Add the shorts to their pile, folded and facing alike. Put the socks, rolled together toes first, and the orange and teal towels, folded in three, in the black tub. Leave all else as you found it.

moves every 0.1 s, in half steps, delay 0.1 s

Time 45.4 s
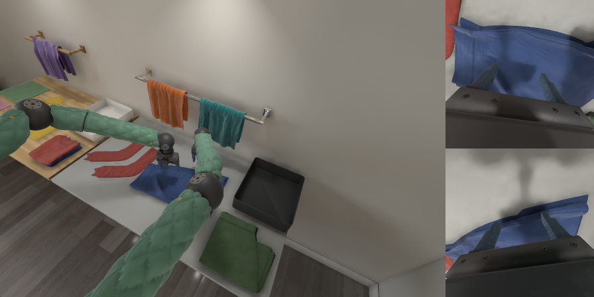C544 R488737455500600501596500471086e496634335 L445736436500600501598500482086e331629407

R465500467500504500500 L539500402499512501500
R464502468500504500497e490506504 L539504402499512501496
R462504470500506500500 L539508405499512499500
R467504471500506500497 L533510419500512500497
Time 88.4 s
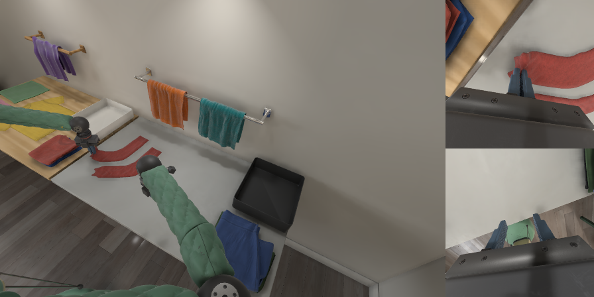C544 R447703370500600500580500440055e509622263 L325743469500600500600500509003e212646428

L528430503
L531430503500498500500e534474518
L532434505500496500500e536476518
L537434506500494500500
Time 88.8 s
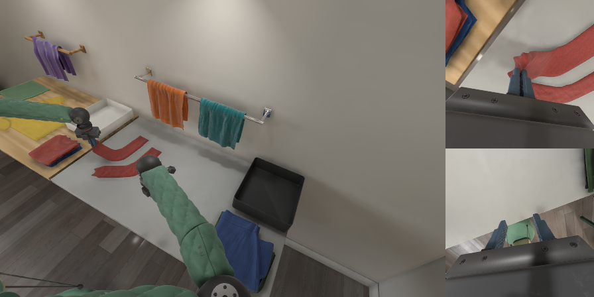C544 R447703370500600500580500440055e509622263 L331728470500600501600500510003e214641430

L539438506500492500500
L542438509500490500500
L545440512500492500500
L548440512500492500500
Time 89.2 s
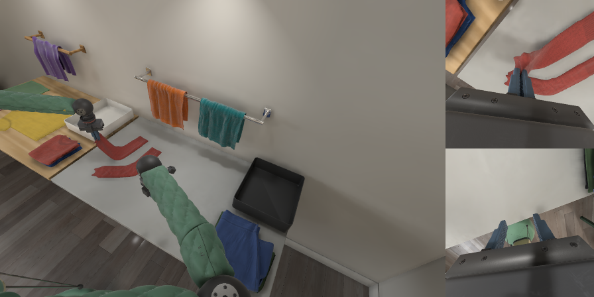C544 R447703370500600500580500440055e509622263 L339716472500600501599500515003e221636433

L548444512500492500500
L552442514500492500500
L552442514500492500500
L555442514500492500500e566476517
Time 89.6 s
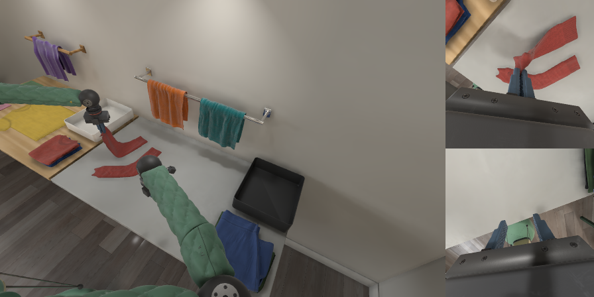C544 R447703370500600500580500440055e509622263 L350704475500600500598500521003e230633436

L556446512501492499500
L555446511501492499500
L556448510500490500500
L556448510500492500500
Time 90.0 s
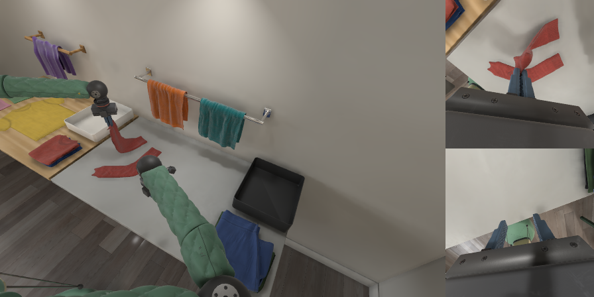C544 R447703370500600500580500440055e509623263 L362693478500600501597500526003e241627439

L554450510500492500500
L554450507501490499500
L554450504501488499500
L555452502501488499500
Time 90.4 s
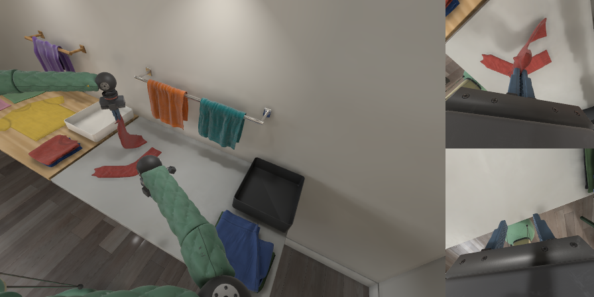C544 R447703370500600500580500440055e509622263 L374683480500600500595500532003e253623440

L558454503500488500500
L558456500500488500500
L558454500500488500500
L559454498501486499500
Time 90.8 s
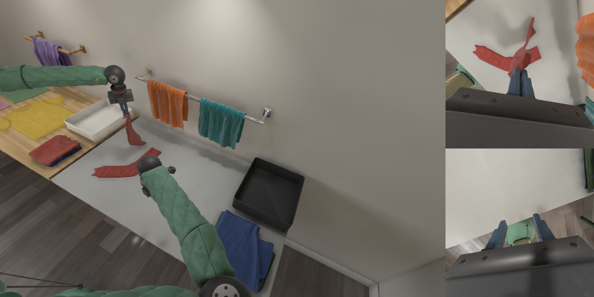C544 R447703370500600500580500440055e509622263 L386674481500600500592500540003e265619441

L561458497501486499500
L564458497501488499500
L561460497500488500500
L557462495500488500500
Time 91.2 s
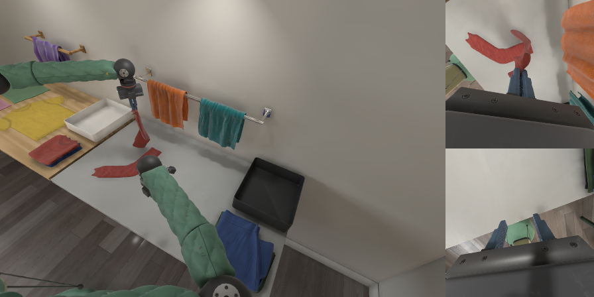C544 R447703370500600500580500440055e509622263 L400666480500600501588500548003e278615440

L550468494500490500500
L537476495501492499500
L524482496
L510490499
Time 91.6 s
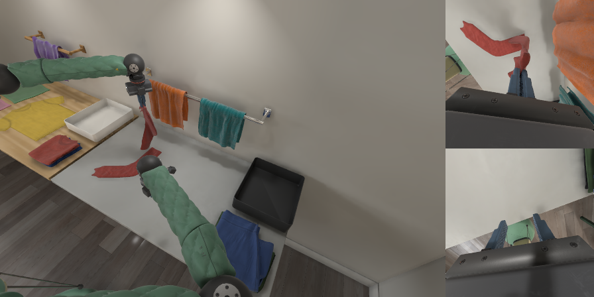C544 R447703370500600500580500440055e509622263 L411660480500600501584500554003e290612438

hold
L497496497500498500500
hold
hold
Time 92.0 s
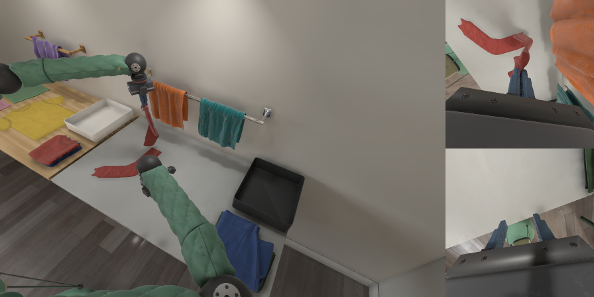C544 R447703370500600500580500440055e509622263 L412659480500600501583500555003e291612438

hold
hold
L494496500
L493496501
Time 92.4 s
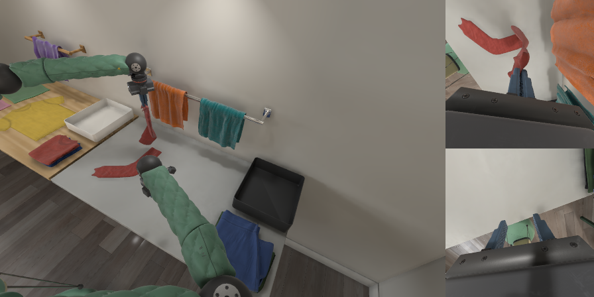C544 R447703370500600500580500440055e509622263 L413659480500600501583500555003e292612438

hold
hold
hold
hold
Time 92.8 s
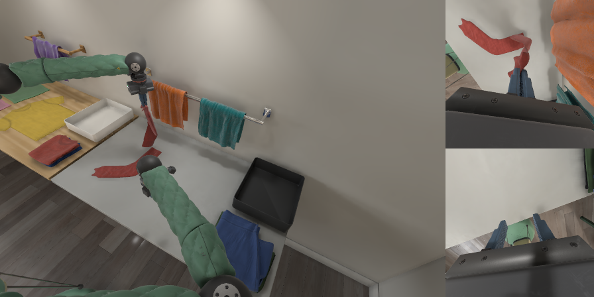C544 R447703370500600500580500440055e509622263 L412659480500600501583500555003e291612438

hold
hold
hold
hold
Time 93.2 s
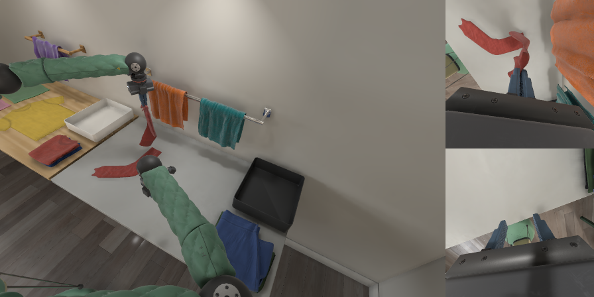C544 R447703370500600500580500440055e509622263 L412659480500600501583500555003e291612438

hold
hold
hold
hold
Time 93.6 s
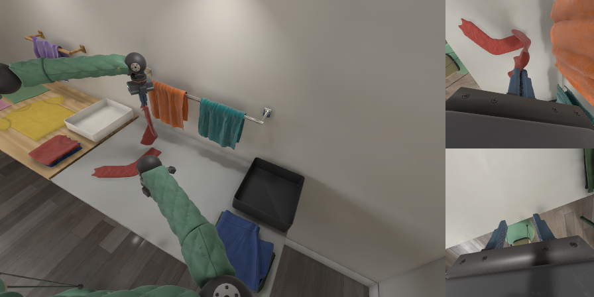C544 R447703370500600500580500440055e509622263 L412659480500600501583500555003e291612438

hold
hold
hold
hold
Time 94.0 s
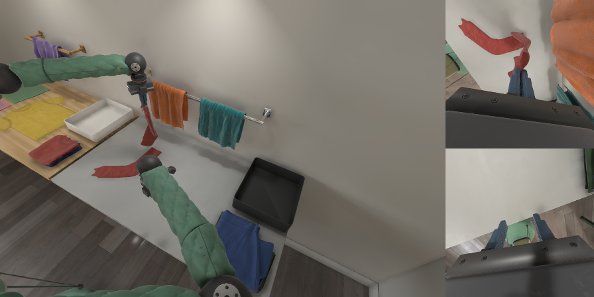C544 R447703370500600500580500440055e509622263 L412659480500600501583500555003e291612438

hold
hold
hold
hold
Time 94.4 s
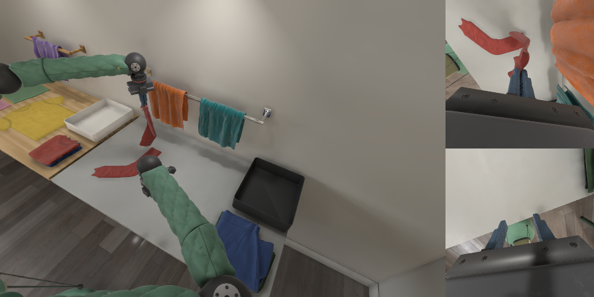C544 R447703370500600500580500440055e509622263 L412659480500600501583500555003e291612438

hold
hold
hold
hold
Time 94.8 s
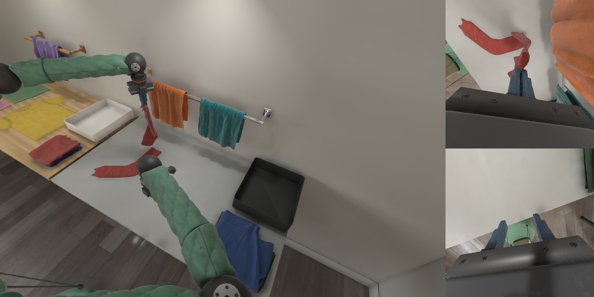C544 R447703370500600500580500440055e509622263 L412659480500600501583500555003e291612438

hold
hold
hold
hold
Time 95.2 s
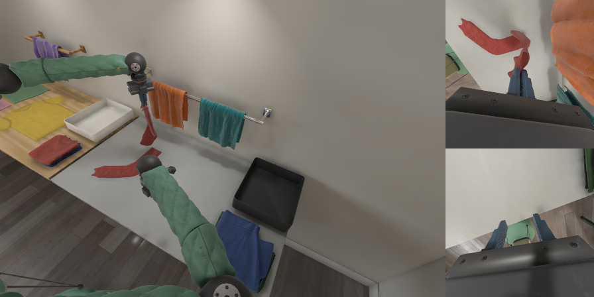C544 R447703370500600500580500440055e509622263 L412659480500600501583500555003e291612438

hold
hold
hold
hold
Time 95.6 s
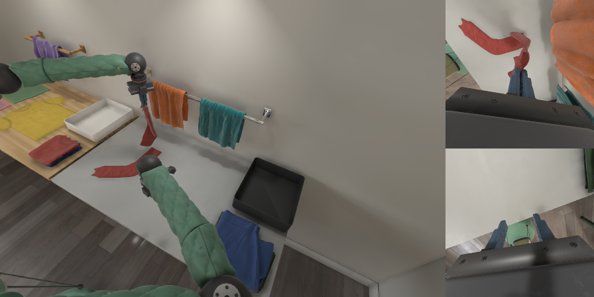C544 R447703370500600500580500440055e509622263 L412659480500600501583500555003e291612438

hold
hold
hold
hold
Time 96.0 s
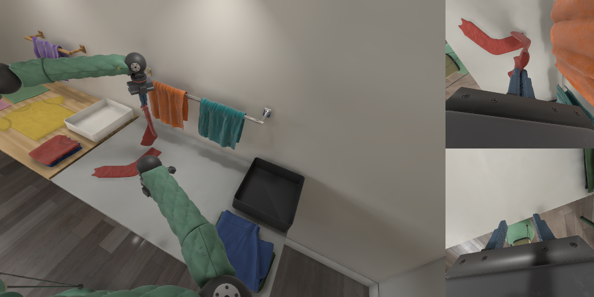C544 R447703370500600500580500440055e509622263 L412659480500600501583500555003e291612438

hold
hold
L507500499500506500500
L518502499499510499500
L534506498499518499500
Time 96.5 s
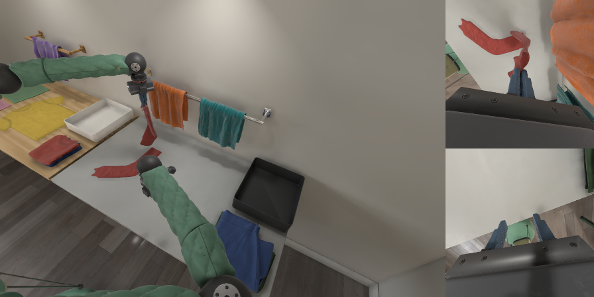C544 R447703370500600500580500440055e509622263 L413659480500600501584500554003e292612438

L540510498500524500500
L543516495500528500500
L538518494500530500500
L520522492500526500500
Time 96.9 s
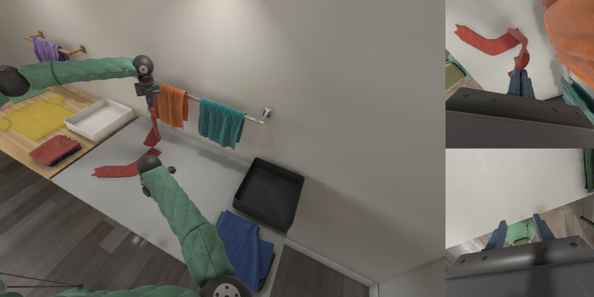C544 R447703370500600500580500440055e509622263 L420661480500600500591500542003e301613436

L504524490500520500500
L488526484500510497500
L481530474
L474536464
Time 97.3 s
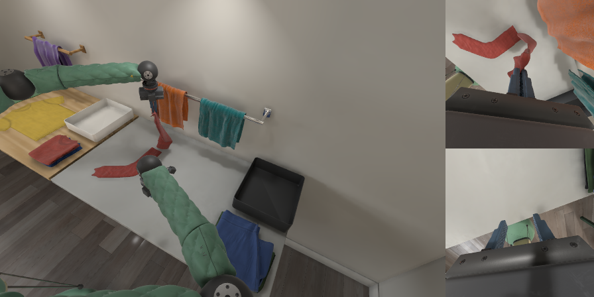C544 R447703370500600500580500440055e509622263 L424667478500600500596500527003e302616436

L471536461
L468538456499500501500
L468536456e483520505
L468536458
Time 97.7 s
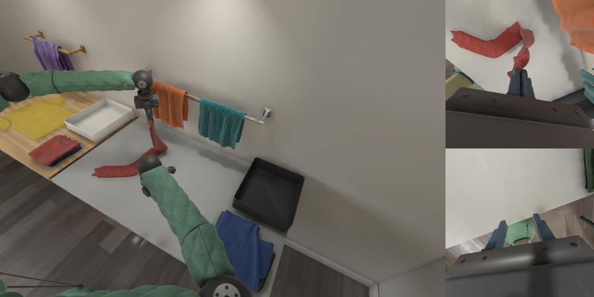C544 R447703370500600500580500440055e509622263 L418675470500600500596500526003e294620438

L467534463
L465536464500502500500
L467530468
L465530470
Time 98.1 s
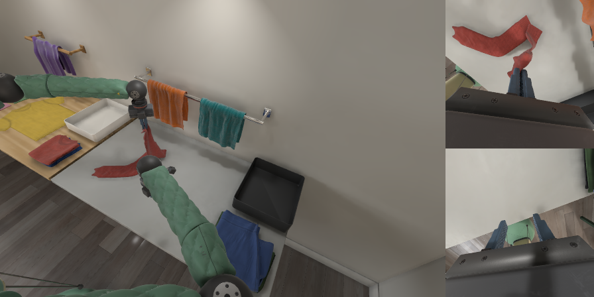C544 R447703370500600500580500440055e509621263 L413682463500600500596500526003e287623439

L462532470499502499500
L460530470
L461530471500502500500
L458530474
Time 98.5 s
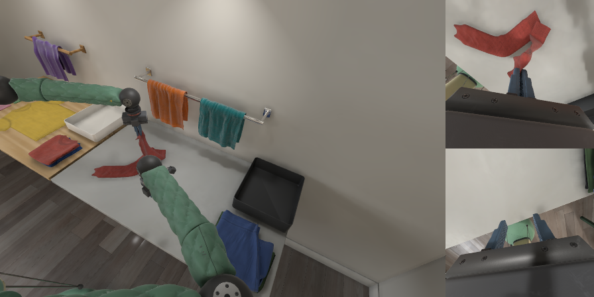C544 R447703370500600500580500440055e509621263 L405690456501600500597499525003e279627440

L458530474499502501500
L458530477
L459530475500502500500
L458530479
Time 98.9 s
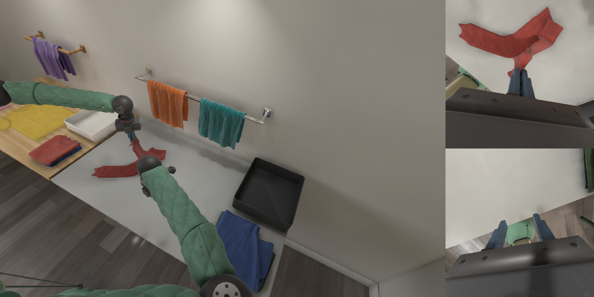C544 R447703370500600500580500440055e509621263 L397697451500600499597500524003e271630441

L458530479500502500500
L457532481500504500500
L459532481500506500500
L458530485
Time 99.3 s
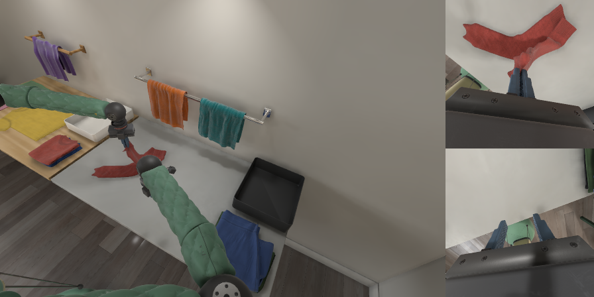C544 R447703370500600500580500440055e509621263 L389704447500600500597500522003e263633441

L456530486499504499500
L455532488499506499500e473516498
L454532489500506500500
L455532491
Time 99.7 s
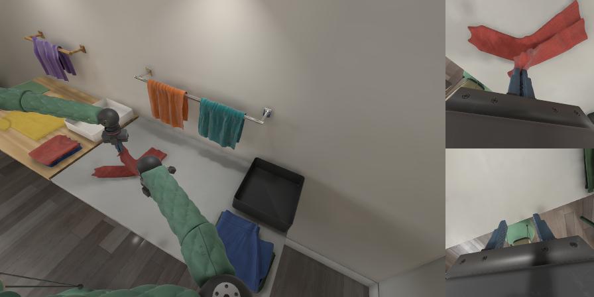C544 R447703370500600500580500440055e509622263 L381711444501600499598500519003e255636440

L455530491500504500500
L454534489499506501500
L453534492500506500500
L456534495500504500500
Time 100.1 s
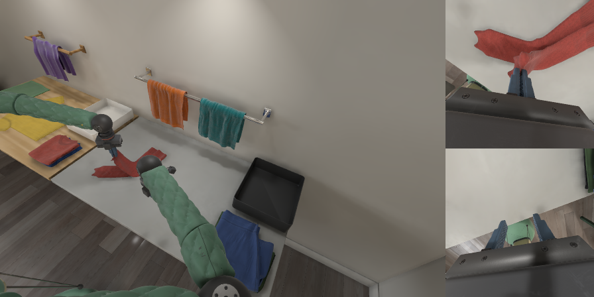C544 R447703370500600500580500440055e509622263 L372718442500600499599500516003e247639439

L456536495500504500500
L458536494500504500500
L458538494500504500500
L462536495500504500500
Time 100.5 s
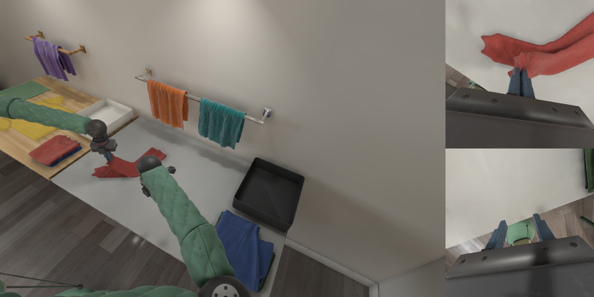C544 R447703370500600500580500440055e509623263 L363726441500600499599500513003e239643437

L462538495
L462540498500502500500e483514494
L462540498
L462540498500504500500
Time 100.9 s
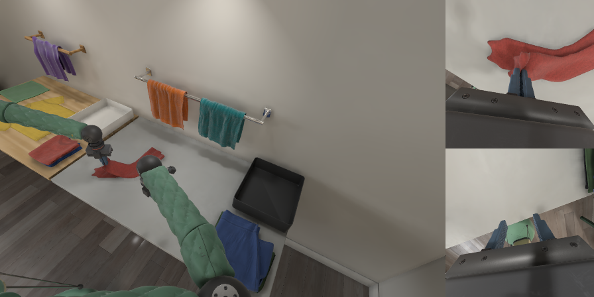C544 R447703370500600500580500440055e509623263 L355735440500600499599500511003e233646436

L463542496
L468538498
L472534499
L477524500501502499500
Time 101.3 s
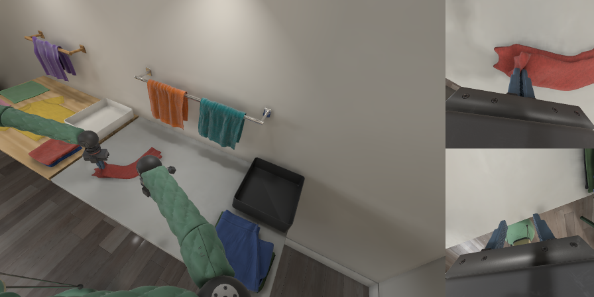C544 R447703370500600500580500440055e509622263 L348744440500600499600500510003e228649434

L484516498
L492506497
L496502499
hold
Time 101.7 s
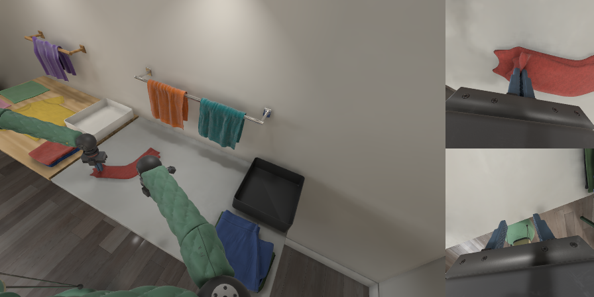C544 R447703370500600500580500440055e509622263 L345748440500600500600500509003e226651433

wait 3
L500496497
L501498499
hold
L499498499
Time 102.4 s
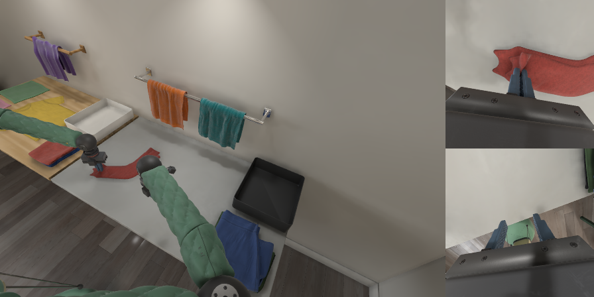C544 R447703370500600500580500440055e509622263 L346748440500600500600500509003e226651433

hold
hold
L497502503
L496506507
L497508508
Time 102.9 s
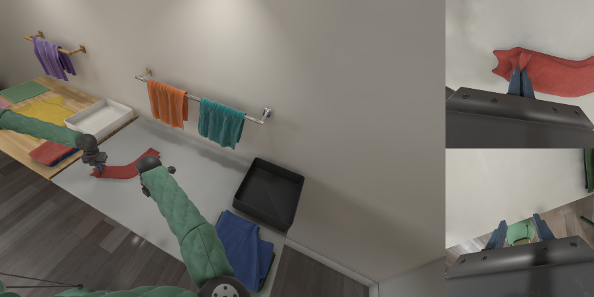C544 R447703370500600500580500440055e509622263 L346749440500600500600500509003e226651433

L497508508
hold
hold
hold
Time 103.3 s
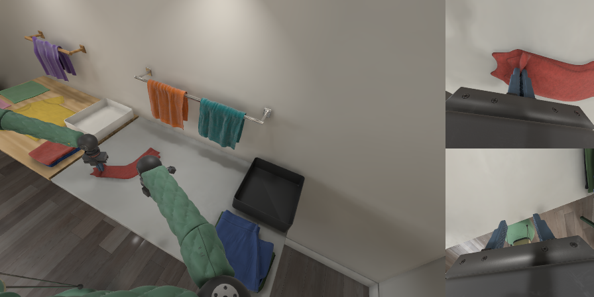C544 R447703370500600500580500440055e509622263 L345750442500600500600500509003e226652433

L499498499500500500521
L499498499500500500540
L499498499501500501540
L496498499501500501530
hold
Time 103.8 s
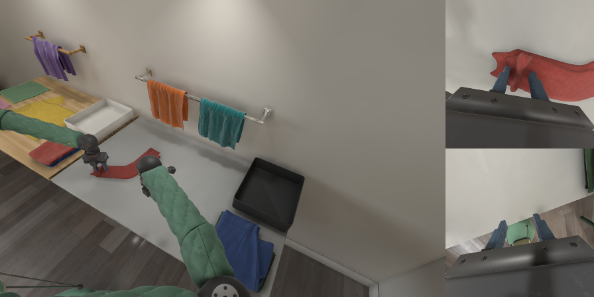C544 R447703370500600500580500440055e509622263 L345750442500600500600500509043e227652433

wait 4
L499498499
L499502499
L499504499
L499506499
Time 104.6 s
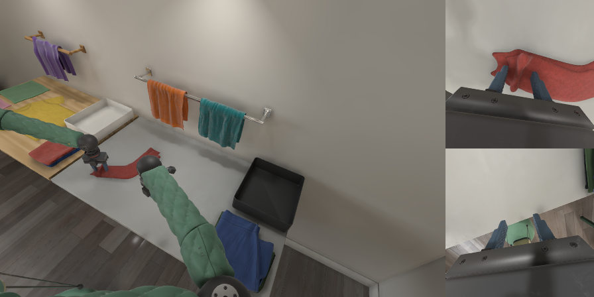C544 R447703370500600500580500440055e509622263 L345751442499600500600501509048e227652433

L499504499
L499504499
L499504499
L499506499
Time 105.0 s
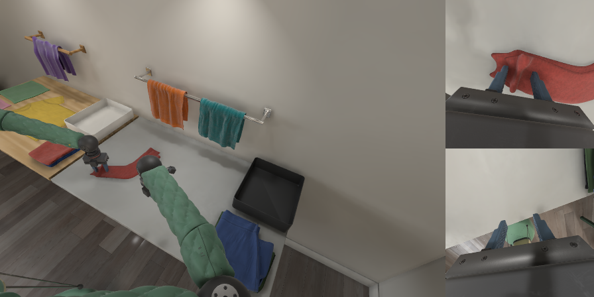C544 R447703370500600500580500440055e509622263 L345752442499600500600501509048e227652433

hold
hold
hold
hold
L496502499500500500490
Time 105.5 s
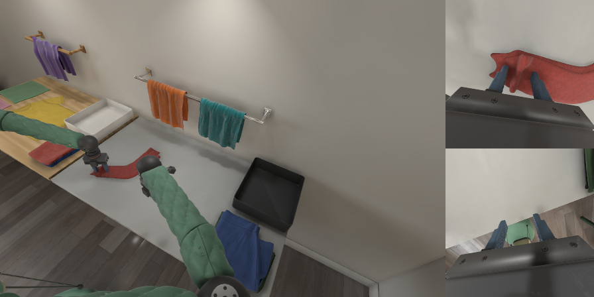C544 R447703370500600500580500440055e509622263 L345752442500600500600500509048e227653433

L496502499500500500490
L499504499500500500490
hold
L497504497499500501490
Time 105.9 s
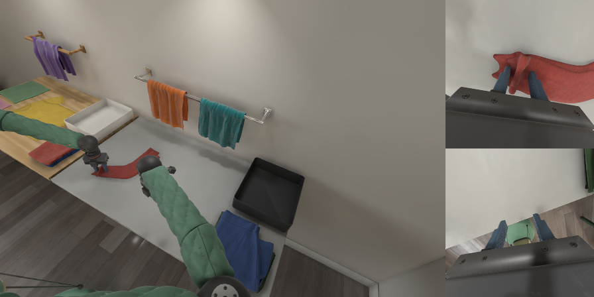C544 R447703370500600500580500440055e509623263 L345752442500600500600500509037e227653433

L496502499499500501490
L497502497500500500490
L497504497
hold
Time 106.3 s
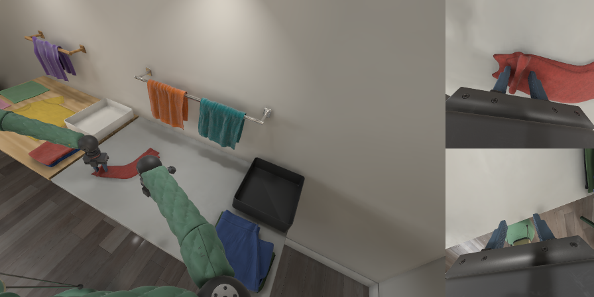C544 R447703370500600500580500440055e509623263 L345752442500600500600500509038e227653432

hold
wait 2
L496504499499500501490
L496504499499500501490
L496504499500502500490
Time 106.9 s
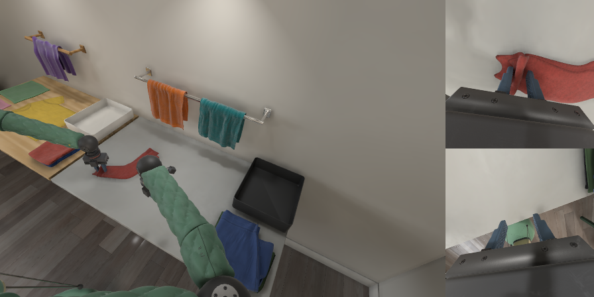C544 R447703370500600500580500440055e509622263 L345752442500600500600500509028e227653432

hold
L496504499500500500492
hold
hold
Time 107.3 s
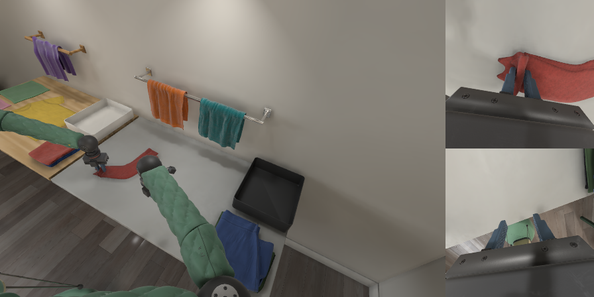C544 R447703370500600500580500440055e509622263 L345752442501600500600499508018e227653432

hold
hold
hold
L496504499500500503494
L496504499500500503494
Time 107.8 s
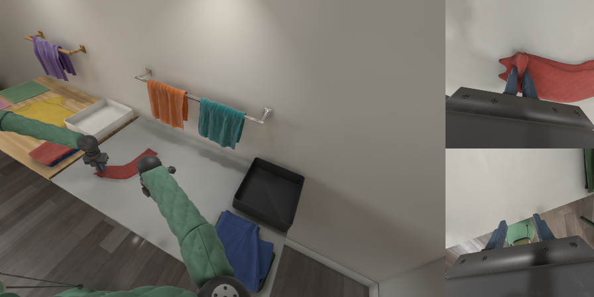C544 R447703370500600500580500440055e509622263 L345752442501600500600499509011e227653432

hold
L497504497500500500500
hold
L496504499
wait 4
R496492501501494499500 L499498499
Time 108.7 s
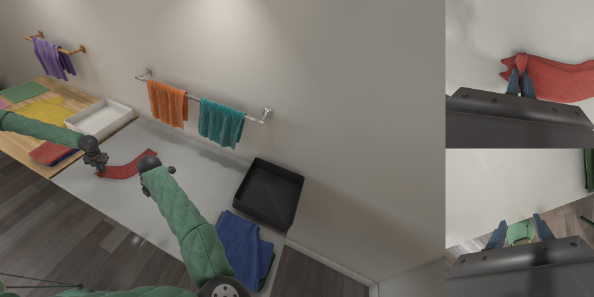C544 R447703370500600500580500440055e509622263 L345752442500600500600500508007e227653433

R496488504504488499500 L499490499
R494482506507482499500 L501480499500502500500
R493478507508476500500 L503468500500504500500
R491474511511470500500 L506458500500504500500
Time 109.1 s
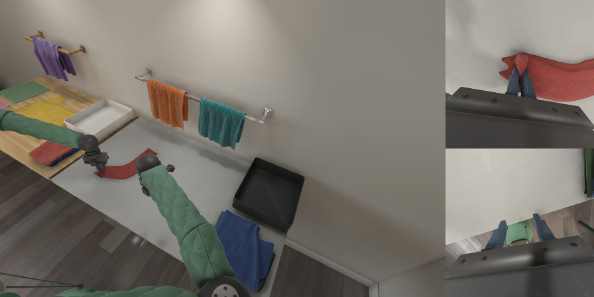C544 R447702371500600503584501446055e509622262 L346751442500600500600500508007e227652433

R491472514514466500500 L508452500500504500500
R491472514516464499500e499490501 L510450502500504500500
R490472513513464499500 L510452502500506500500
R488472514513464499500 L510452502499506499500
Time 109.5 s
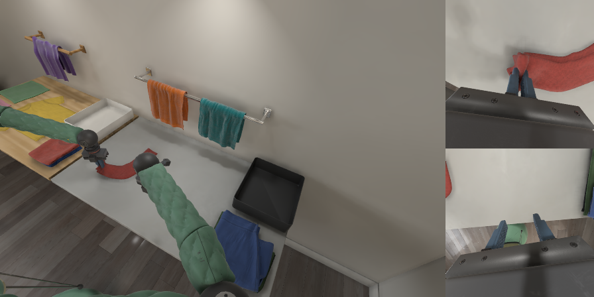C544 R445697374499599512594505468055e510621260 L348742442499600500600501505007e227649433

R488474514514466500500 L511452500499504499500e515480507
R490474515514464500500 L511448503500504500500
R490474515514464500500 L513448502500506500500
R488476514516464499500 L513448502
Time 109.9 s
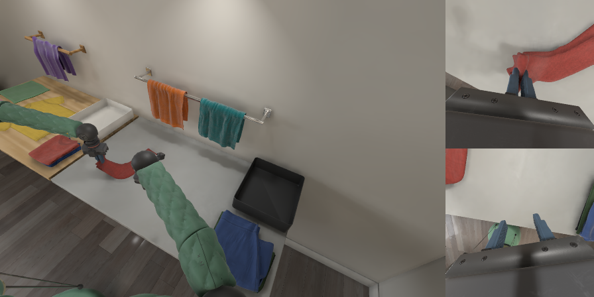C544 R444691377495598520600506493055e510620257 L350732443500600500600500501007e228644434

R487474515514464497500 L514446503500506500500
R487474515514464497500 L513448504500508500500
R487476515516466496500 L513448504500510500500
R487478515517468492500 L515446505500512500500
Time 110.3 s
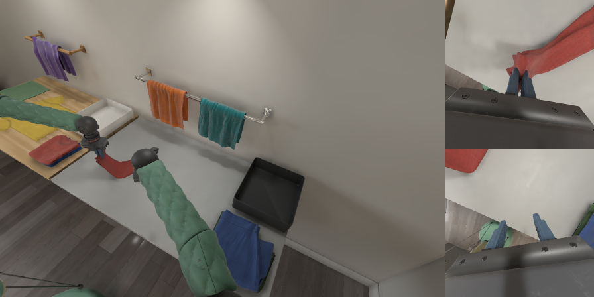C544 R442687380490595528598505520055e510620256 L353722444500600500600500496007e230640435

R486478514517468492500e498496510 L518444505500514500500e525476509
R483478517517466492500 L523440506501514499500e528476509
R484478515517468492500 L523442506500514500500e531478509
R483478517519468490500 L524440508499516499500e527478508
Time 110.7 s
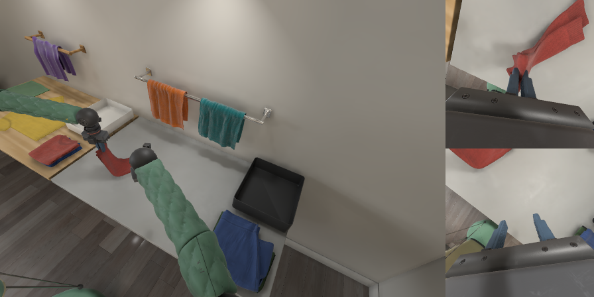C544 R439683384487592537590496542055e510619255 L358711445500600500599500487007e233634437

R483480517519468490500 L521442507499516499500
R483480517517466489500 L521440507500514500500
R483482517516468490500 L521442507500514500500
R483480519517466492500 L522440509500516500500
